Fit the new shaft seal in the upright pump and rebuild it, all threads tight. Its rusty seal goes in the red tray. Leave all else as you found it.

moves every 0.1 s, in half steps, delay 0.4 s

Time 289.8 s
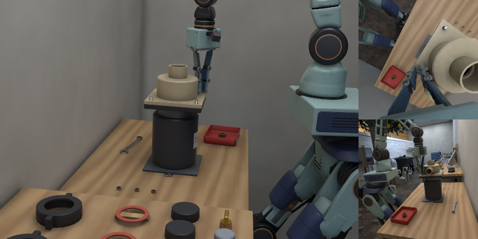C516 R524580620500600500417500444012e588454601

R500500500500604500500
R502500499500606500500
R502500499500606500500
R502500499499604498500
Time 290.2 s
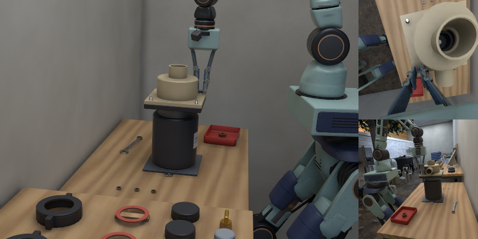C516 R524580620500600499402500518012e588454599

R502500499499604498500
R502500499499604498500
R502500499500606500500
R502500499500606500500
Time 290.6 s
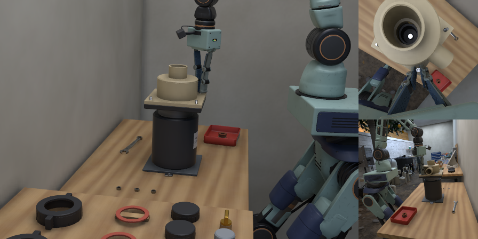C516 R523580620499600500442500582012e588454597

R502500499499606498500
R502500499499604498500
R502500499500606500500
R501500497500604500500
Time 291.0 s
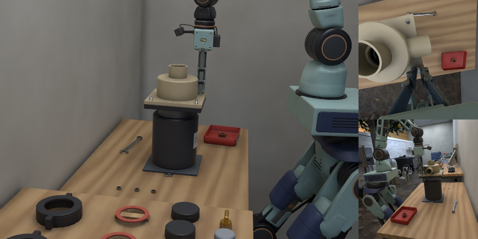C516 R523580620499600500517500599012e587454596

R501500497498602501500
R501500497498602501500e495502484
R501500497499606498500
R501500497499606498500
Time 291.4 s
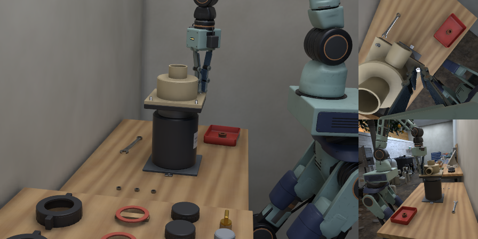C516 R523580620500600500582500557012e586454594

R501500497500604500500
R501500497500596500510
R501500497500558500508
R499500498500522500500
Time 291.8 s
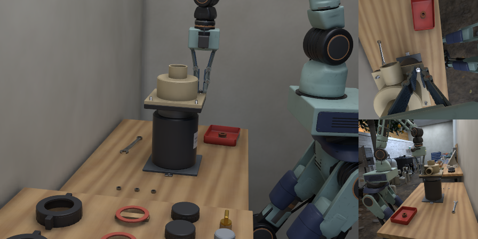C516 R524581620500600500598500482012e585455591

hold
R498500501500494500500
R500500500500458500500
R500500500500420500500
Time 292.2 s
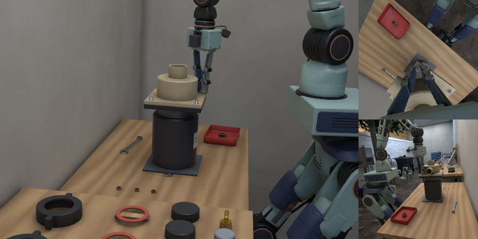C516 R524581620500600500568500427022e584455588

R501500502500400500500
R501500502500400500500
R500500500500398500500
R500500500498398501500
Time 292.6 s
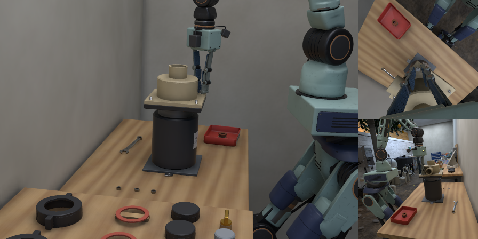C516 R524581620500600500576500434020e584455589

R500500500498398501500
R500500500500400500500
R499500498500398500500
R499500498500398500500
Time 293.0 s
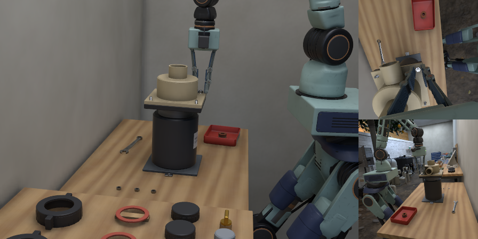C516 R524581620500600500600500503020e585454592

R500500500501398502500
R501500502500400500500
R501500502500398500500
R500500500500400500500
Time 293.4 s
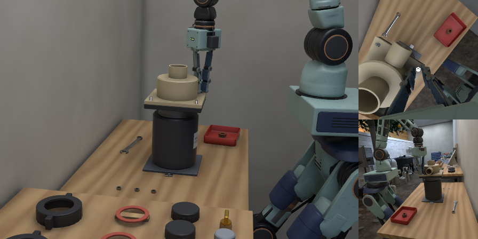C516 R524581620500600499570501572020e586454594

R500500500500398500500
R499500498500398500500
R500500500500400500500
R500500500500398500500
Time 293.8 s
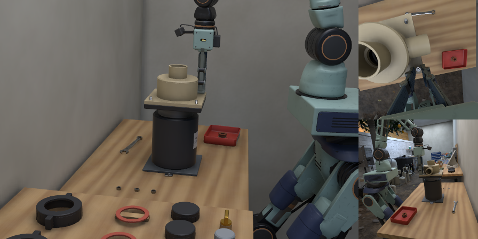C516 R524581620500600500501500600020e587454596

R500500500500398500500
R500500500500400500500
R500500500498400501500
R500500500498406501500
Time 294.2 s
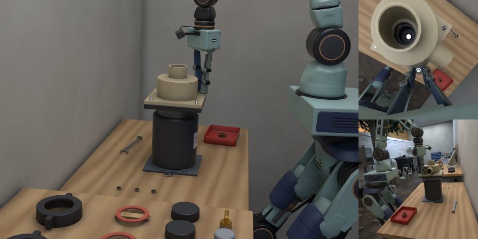C516 R524581620500600500432500573020e587454598

R500500500501442502500
R500498500501480502500
hold
R500500500
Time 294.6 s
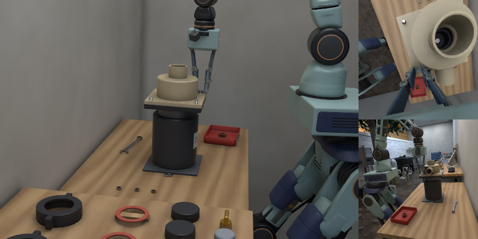C516 R524581620500600499400500505020e588454600

R500502500500500500480
hold
R500500500
hold
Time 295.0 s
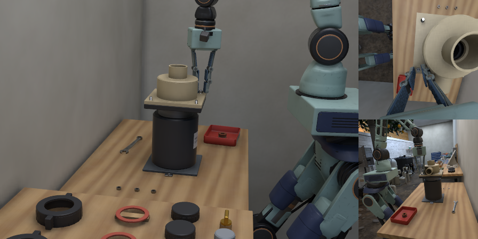C516 R524580620499600500402499479020e588454600

R500500500500508500500
R500500500500546500500
R500500500499584498500
R500500500499600498500
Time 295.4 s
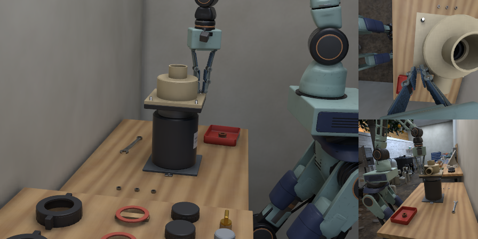C516 R524581620499600500402499479013e588454600

R500500500500604500500
R500500500500608500500
R502500499499606498500e496502486
R502500499499604498500
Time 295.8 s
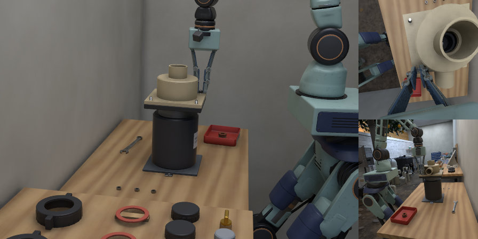C516 R524581620499600499401499512012e588454600

R502500499499604498500
R502500499499606498500
R502500499499604498500
R502500499499604498500
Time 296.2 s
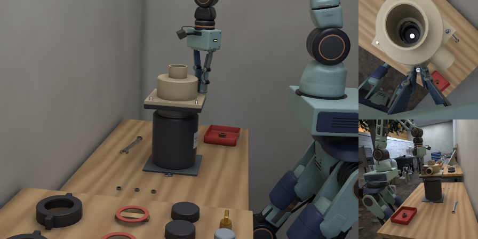C516 R523581620499600499439500579012e587454598

R502500499499604498500
R503500498499608498500
R503500498500608500500
R502500496500606500500
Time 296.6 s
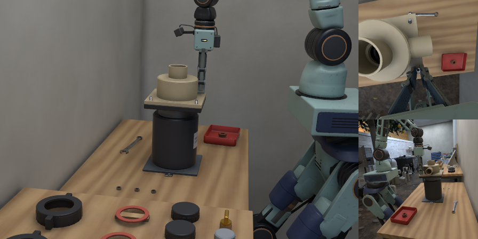C516 R523581620499600500513501599012e587454596

R501500497499606498500
R501500497499606498500
R501500497500604500500
R501500497500606500500
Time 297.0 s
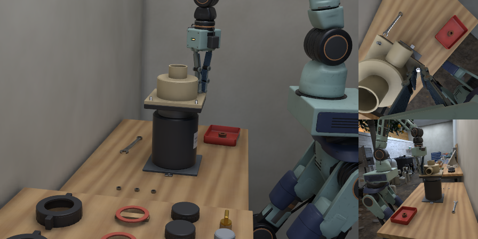C516 R523581620499600500579501561012e586454594

R501500497498606501500e493502481
R501500497498606501500
R501500497499598498500
R499500498499562498500
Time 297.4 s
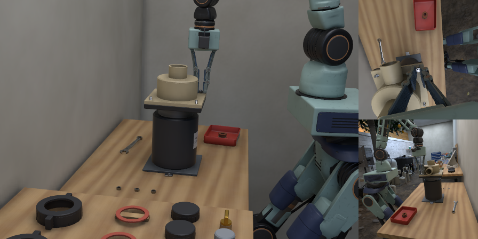C516 R524581621500600500599500487012e585455592

R499500498500524500500
hold
hold
R499500498500500500510
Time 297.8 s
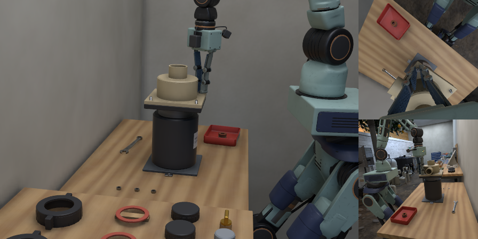C516 R524581620499600500562500422012e584455588

R499500498500500500508
hold
hold
R500498500
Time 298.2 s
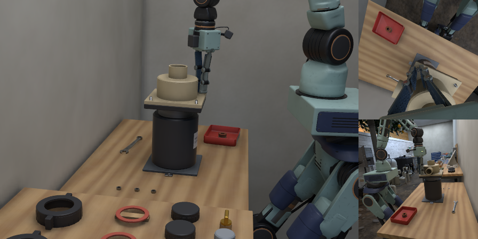C516 R524581620499600500553500415012e584455587

R500488500
R500476500500498500500
R500462500500490500500
R497450499500482500500
